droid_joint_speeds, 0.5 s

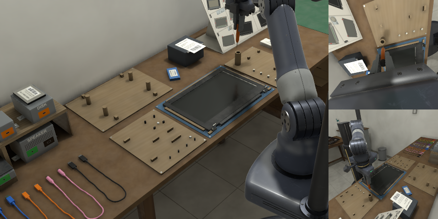R joints 43 53 36 2 89 55, 515 -417 987, 4 0 -100, -99 13 -4, 13. Torso joints 439. Camera -263 1010 1816, 51 -61 -60, -80 -60 -7

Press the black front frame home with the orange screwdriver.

[0.00, 0.14, -0.01, -0.04, -0.08, 0.04, 1.00, 0.000]
